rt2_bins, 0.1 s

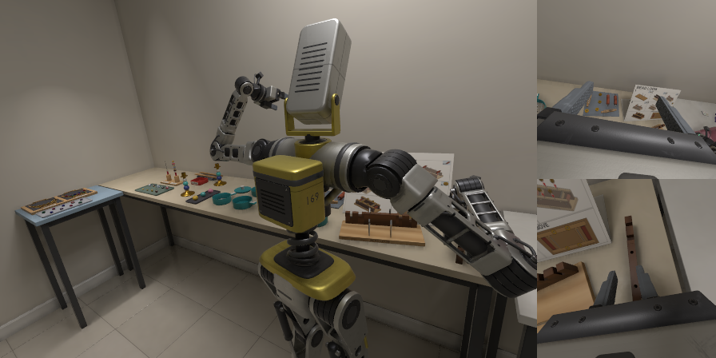R 478 -258 101, 60 18 -78, 29 -96 0, 34. L 298 384 525, 90 -4 -43, 4 -98 18, 110. Base. Camera -535 -520 592, 58 75 -31, 76 -64 -11

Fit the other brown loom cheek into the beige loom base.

0 128 125 125 128 128 124 177 128 128 128 128 128 128 0 128 128 128
